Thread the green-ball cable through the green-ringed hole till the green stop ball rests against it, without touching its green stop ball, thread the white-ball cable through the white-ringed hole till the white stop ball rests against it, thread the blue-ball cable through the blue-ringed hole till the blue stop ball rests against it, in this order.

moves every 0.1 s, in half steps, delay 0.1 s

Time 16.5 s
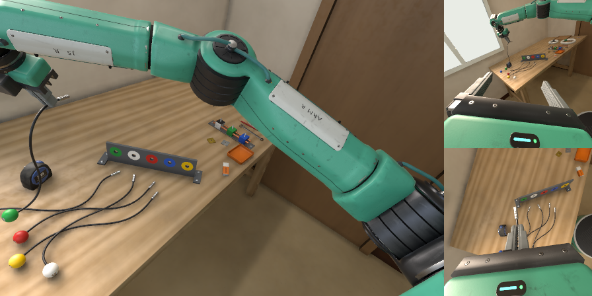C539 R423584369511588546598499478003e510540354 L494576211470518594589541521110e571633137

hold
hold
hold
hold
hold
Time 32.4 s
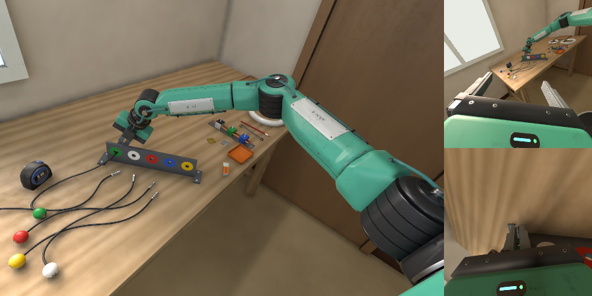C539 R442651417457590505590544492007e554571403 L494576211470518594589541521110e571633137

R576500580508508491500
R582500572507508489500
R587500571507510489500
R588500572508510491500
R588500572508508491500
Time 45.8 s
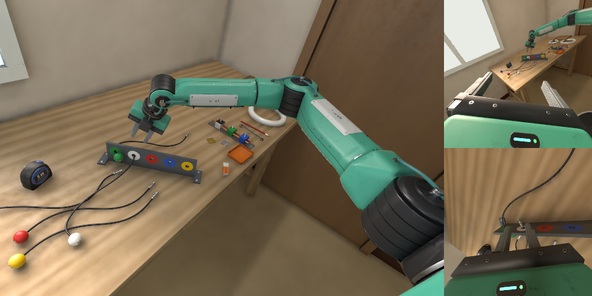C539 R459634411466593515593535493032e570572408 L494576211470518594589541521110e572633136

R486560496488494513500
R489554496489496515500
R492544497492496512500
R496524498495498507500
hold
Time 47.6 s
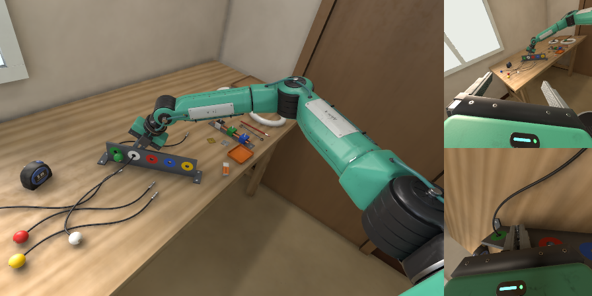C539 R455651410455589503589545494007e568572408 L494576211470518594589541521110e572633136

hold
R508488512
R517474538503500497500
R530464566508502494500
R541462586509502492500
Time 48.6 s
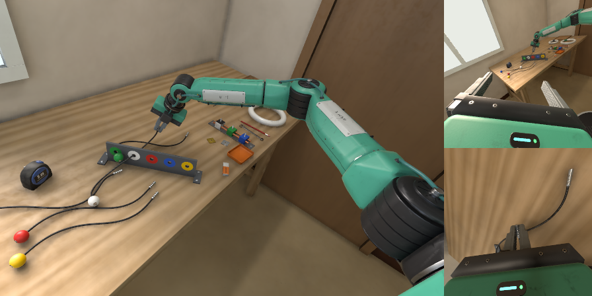C539 R470644440465592515593536496007e578573410 L494576211470518594589541521110e571633137

R569500596514504488500
R566498596515502490500
R565498595515502490500
R559500584512502490500e503504500 Le500500503
R547504568511502491500e494506500
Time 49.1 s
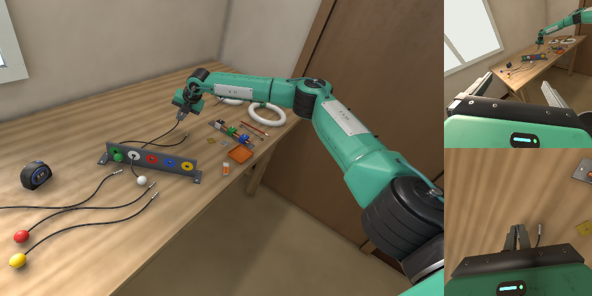C539 R487644465475593527596527498007e582572411 L494576211470518594589541521110e571633137

R536510551508502494500
R531516542506502495500
R524520535506502498500
R520524530
R519526528503500497500
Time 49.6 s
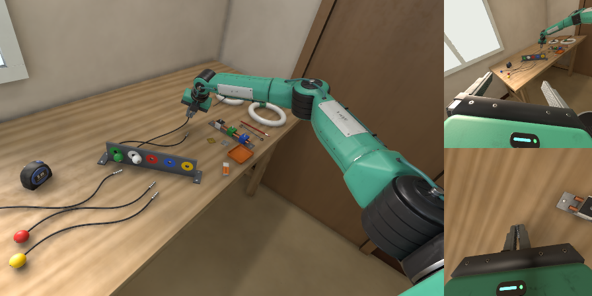C539 R494649478479592533597523498007e581572411 L494576211470518594589541521110e571633137

R519526528503500497500
R515524511503500497500
R511518485504502499500
R507512468504500499500
R506510464503500497500
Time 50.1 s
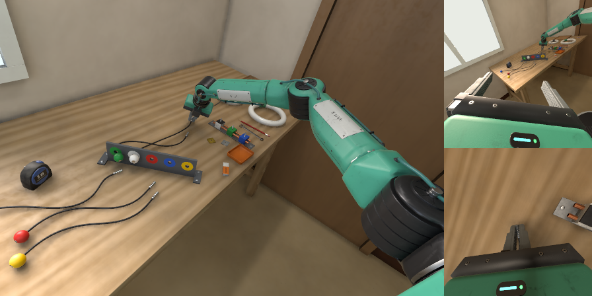C539 R497656480481592535598521498007e579572410 L494576211470518594589541521110e571633137

R504508471
R501504483502500499500
hold
hold
hold
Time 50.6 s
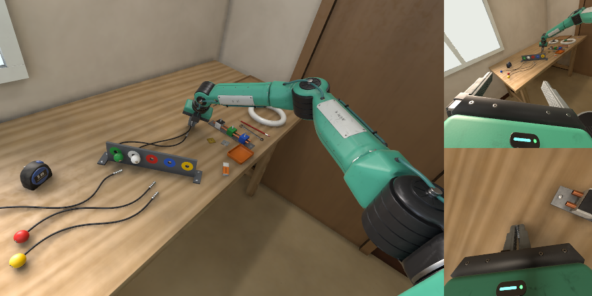C539 R498658475482591536598520499007e582572411 L494576211470518594589541521110e571633137

R503496497500500500518
hold
hold
hold
R498482494500502500500
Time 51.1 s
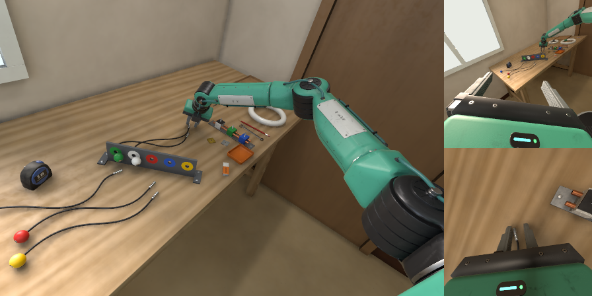C539 R498658475482592536598519498025e582572411 L494576211470518594589541521110e571633137

R491456484502506499500
R480440464503508495500
R466440442503512495500e490502498
R454452424503512495500e476506497
R446464415503512495500
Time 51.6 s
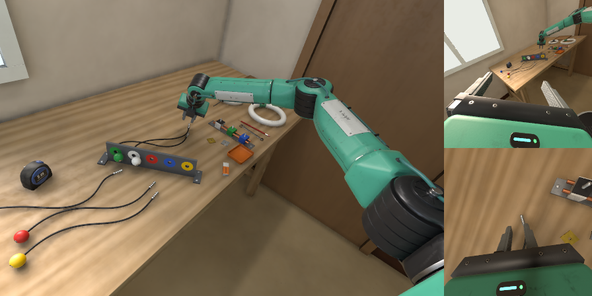C539 R492647466488591539598517492025e583571411 L494576211470518594589541521110e571633137

R445474413503510495500
R443476409503510495500
R445474410503510495500
R443474409503510495500
R446474412503512495500
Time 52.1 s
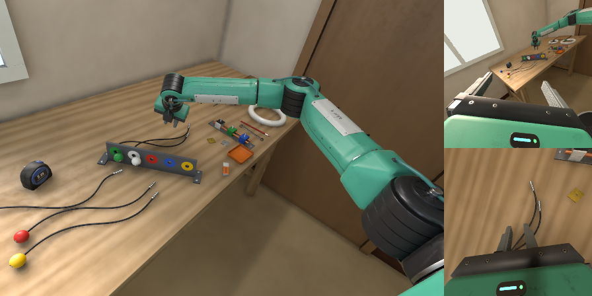C539 R477640444496590543598512483025e572572409 L494576211470518594589541521110e571633137

R446474412503512495500
R445476410502512493500
R446476409502512493500
R445478408505512493500e415494462
R445484410503510495500e414494458
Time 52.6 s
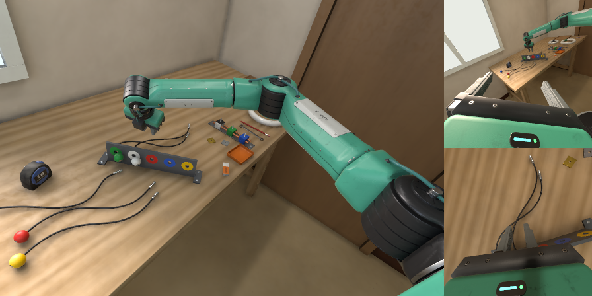C539 R463634421506589545596507473025e554572403 L494576211470518594589541521110e571633137

R443488409503510495500e414494452
R446494409503510495500e415500444
R445502410503510495500e414502436
R446516412503512495500
R454540424505514493500
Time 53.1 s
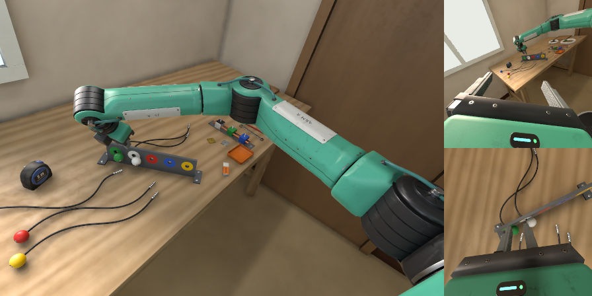C539 R448634398515587547593503464025e533571390 L494576211470518594589541521110e571633137

R468566443505514493500
R480576464505512493500
R489564478503510495500
R493540485502508499500
R499516493500504500500
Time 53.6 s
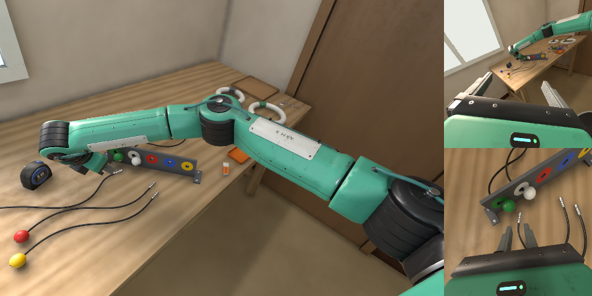C539 R441650386525584548589499454025e517578373 L494576211470518594589541521110e571633137

hold
hold
hold
hold
R497512500501494502500
R496530501501490502500
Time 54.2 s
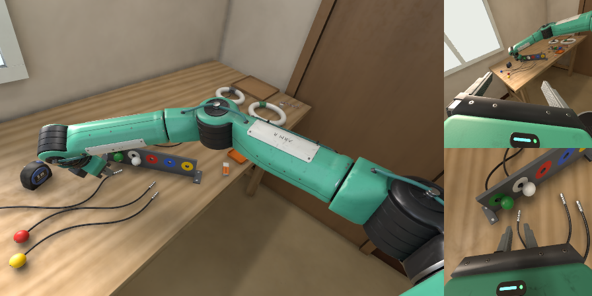C539 R440651386526584548589499454025e516580371 L494576211470518594589541521110e572633137

R497534500
R500526500
R502512499
hold
R504496499
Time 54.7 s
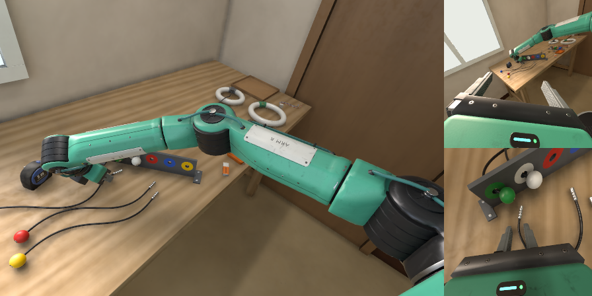C539 R439658386523584549590500457025e515583370 L494576211470518594589541521110e571633137

hold
R503498500500498500474
hold
hold
R503496497
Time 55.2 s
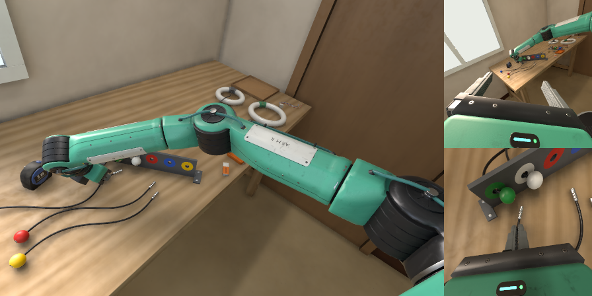C539 R439659386523584549591500458003e515583370 L494576211470518594589541521110e571633137

R505492496
R505472488
R512450480500496500500
R525436476500490500500
R541434481500486500500
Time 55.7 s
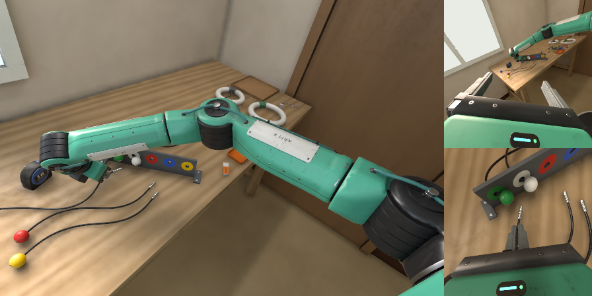C539 R441652383522584550592500460003e516580372 L494576211470518594589541521110e571633137

R562438489500480500500
R576446496500474500500
R588458501500470500500
R589470503500468497500
R587490507500470497500
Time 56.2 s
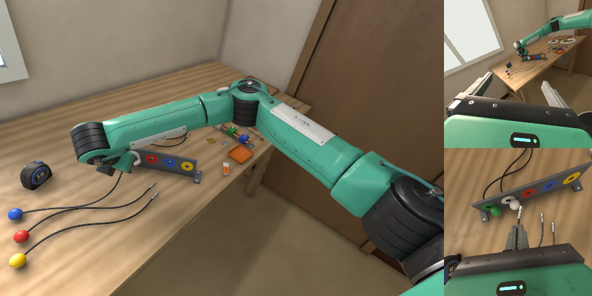C539 R458639382509584554598501481003e533573390 L494576211470518594589541521110e572633137

R584510510499472498500
R581528512500474500500
R574534513500476500500
R560534512500480500500
R545530509499486498500
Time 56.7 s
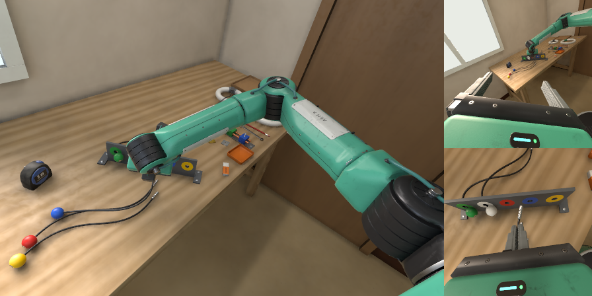C539 R478644385497584554600501505003e554573403 L494576211470518594589541521110e571633137

R525516502499492498500
R511504501
hold
hold
R502498506500498500500
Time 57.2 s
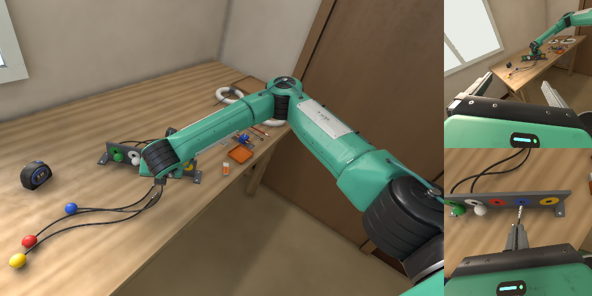C539 R483648386495584554600500510003e560573405 L494576211470518594589541521110e571633137

R505500515500496500500
R507500518
R508498519501500502500
R509496526501506502500
R509496535500512500500
